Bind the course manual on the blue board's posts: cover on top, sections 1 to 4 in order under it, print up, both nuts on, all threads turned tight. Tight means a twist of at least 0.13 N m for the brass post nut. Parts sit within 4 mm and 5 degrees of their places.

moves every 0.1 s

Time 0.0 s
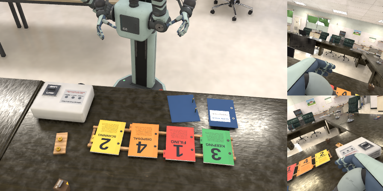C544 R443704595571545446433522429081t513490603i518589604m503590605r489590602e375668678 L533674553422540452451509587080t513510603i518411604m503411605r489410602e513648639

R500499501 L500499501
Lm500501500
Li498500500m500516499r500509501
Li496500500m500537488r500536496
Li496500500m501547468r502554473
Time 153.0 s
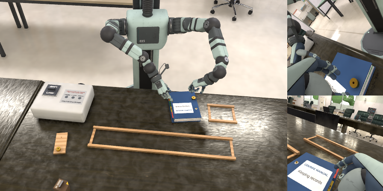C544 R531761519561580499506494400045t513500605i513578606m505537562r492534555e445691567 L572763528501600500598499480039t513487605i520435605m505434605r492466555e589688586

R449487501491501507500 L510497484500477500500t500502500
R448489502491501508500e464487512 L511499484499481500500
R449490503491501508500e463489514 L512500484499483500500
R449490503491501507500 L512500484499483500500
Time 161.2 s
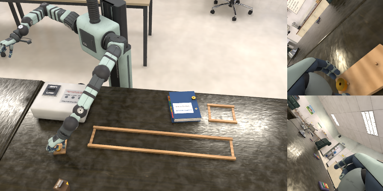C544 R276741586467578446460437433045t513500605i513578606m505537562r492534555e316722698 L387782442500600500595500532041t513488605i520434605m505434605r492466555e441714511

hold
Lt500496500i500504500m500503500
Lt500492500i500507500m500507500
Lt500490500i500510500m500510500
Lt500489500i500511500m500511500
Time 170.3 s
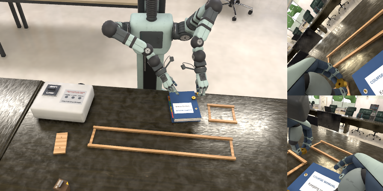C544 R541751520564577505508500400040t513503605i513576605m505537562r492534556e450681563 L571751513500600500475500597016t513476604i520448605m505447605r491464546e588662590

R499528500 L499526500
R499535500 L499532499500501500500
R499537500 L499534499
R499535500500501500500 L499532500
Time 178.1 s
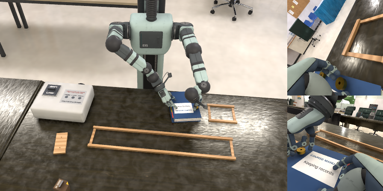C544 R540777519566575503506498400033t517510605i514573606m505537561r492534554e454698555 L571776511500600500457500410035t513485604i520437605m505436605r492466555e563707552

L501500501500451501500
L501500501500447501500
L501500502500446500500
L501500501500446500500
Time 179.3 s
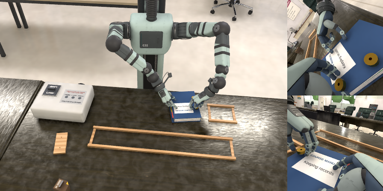C544 R541777519565576503506498400033t517509605i514573606m505537561r492534554e454698555 L571776512500600500594500533035t513485604i520437605m505436605r492466556e601686575

L499499500499446500500
L499500499499446500500
L500500499499447500500t500498500i500502500m500501500
L499499499500446500500t500495500i500505500m500505500e482486495
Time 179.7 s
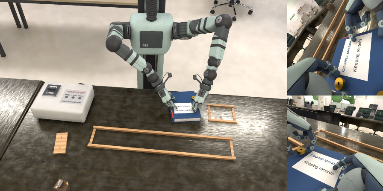C544 R541777519565576503506498400033t517509605i514573606m505537561r492534554e454698555 L571776512500600500543500590035t513484604i520437605m505436605r492466556e603680581

L499499499500448500500t500491500i500508500m500508500
L499500499499457500500t500489500i500510500m500510500
L499500499499472500500i500508500m500508500
L499500499500496500500t500497499i500502499m500501499r500500499
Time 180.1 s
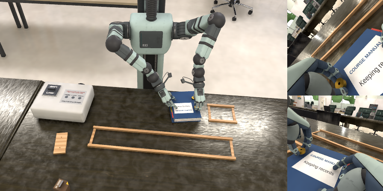C544 R540777519566575503506498400033t517509605i514573606m505537561r492534554e454698555 L571776512500600500483500599018t513476605i520446606m505445605r492466556e591675576

L500501500500520499500t501491497i499503498m500503498r500500498
L501501501500539500500t501485494i499505497m500505497r500500497
L501500501500549500500t500491497i499503499m500503499
L501499500500553500500t500491497i499504499m500505498r500500498
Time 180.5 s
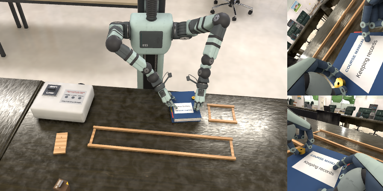C544 R541777519565576503506498400033t517509605i514573606m505537561r492534554e454698555 L570776512500600500529500596016t514474604i520446604m505444604r492466553e601678580

L501499499500555500500t500490497i499506499m500506498r500500498
L500499499500555500500t500488496r500500498
L500499500500555500500r500500498
L500499500500555500500t499486496i499507498m500507498r500500498
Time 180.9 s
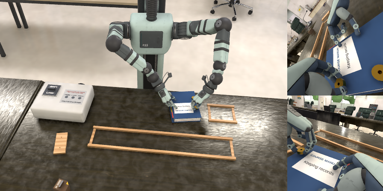C544 R541777519565576503506498400033t517509605i514573606m505537561r492534554e454698555 L571776512500600500589500546016t514474604i520446605m505445604r492466551e602684576

L499500500500555500500r500500498
L499500500500554500500
L499499500500554500500t500485495r500499498
L499500500500554499500
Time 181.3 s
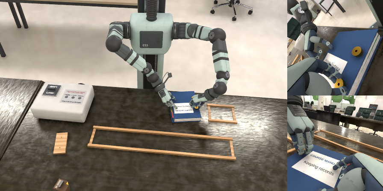C544 R541777519565576503506498400033t517509605i514573606m505537561r492534554e454698555 L571776512500600499595500468016t513475604i520447605m505446605r492466548e593694564

L498500500500555499500
L498500500501555499500
L498500501501554499500r499499499e466522484
L498500501500554499500
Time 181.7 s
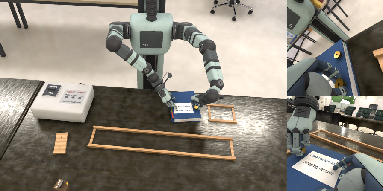C544 R541777519565576503506498400033t517509605i514572606m505537561r492534554e454698555 L572776511500600499543499410015t514475604i520447605m505446604r492465547e579705555

L497500501500554500500
L498500501501554499500
L498500501500552499500t499489497i500504499m500504499
L498500501500544499500t499497499i500501500m500501500
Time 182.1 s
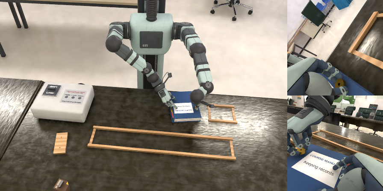C544 R541777519565576503506498400033t517509605i514573606m505537561r492534554e454698555 L572776511500600499467499405016t515475604i520447605m505446604r491464547e566707552

L498500501501532500500t499500500i500499500m500499500e473499499
L498500502501517500500t499501500
Li499499500m500499500
Lt499500500m500499500
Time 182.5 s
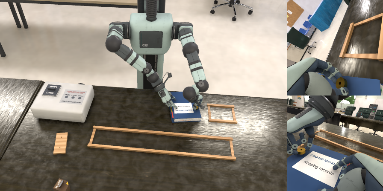C544 R540777519566576503506498400034t517509605i514573606m505537561r492534554e454698555 L571776511500600500441500419020t514477605i520445605m505445605r491464546e558707552

Lt500503500i500497500m500496500
Lt499508500i500492500m500493500r500501503
Li500492500r501502505
Lt499504500i500495500m500496500r501502506
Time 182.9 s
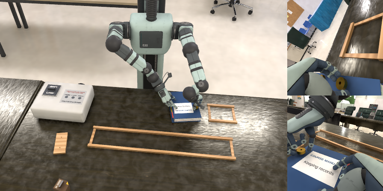C544 R541777519565576503506498400034t517509605i514573606m505537561r492534554e454698555 L571776511500600500441500419032t513483605i520438605m505439605r491465549e558707552

L501501501r500501505
Lr500500504
hold
hold
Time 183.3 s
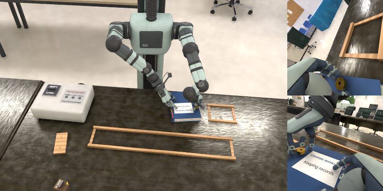C544 R541777519565576503506498400034t517509605i514573606m505537561r492534554e454698555 L571776512500600500441500419035t513485605i520437605m505437605r492466555e558707552

L500499500499501500500
L501499500499499500500
L501499500500488500500
L501500501500475500500
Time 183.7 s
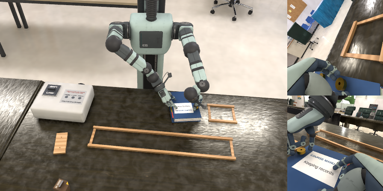C544 R541777519566575503506498400034t517509605i514573606m505537561r492534554e454698555 L571776511500600500451500413035t513485605i520437605m505437605r492466555e560706552

L501500501500462500500
L501500501500452501500
L501500501500447501500
L501500502500446500500
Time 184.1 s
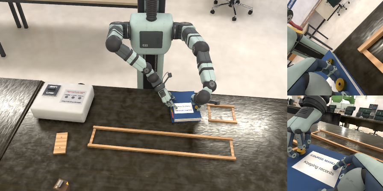C544 R541777519565576503506498400034t517509605i514573606m505537561r492534554e454698555 L571776511500600500519500402035t513485605i520437605m505437605r492466555e572705553

L500500502500446500500
L500499501499447500500
L500500500499447500500
L500500501500447501500
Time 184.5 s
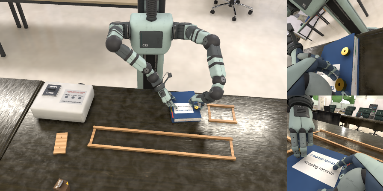C544 R541777519565576503506498400034t517509605i514573606m505537561r492534554e454698555 L571776512501600500583499445035t513485605i520437605m505437605r492466555e586699559

L500499501500446501500
L500499500500446501500
L499500500499447500500
L499500500499447500500e527484530
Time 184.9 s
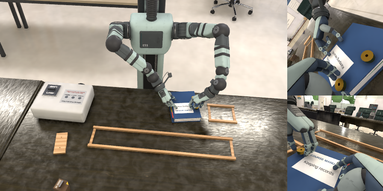C544 R541777519565576503506498400034t517509605i514573606m505537561r492534554e454698555 L571776512500600500598500521035t513485605i520437605m505437605r492466555e600689571

L500499500499447500500
L500499499500446500500
L500500499500446500500
L499500499499447500500t500498500i500501500m500501500
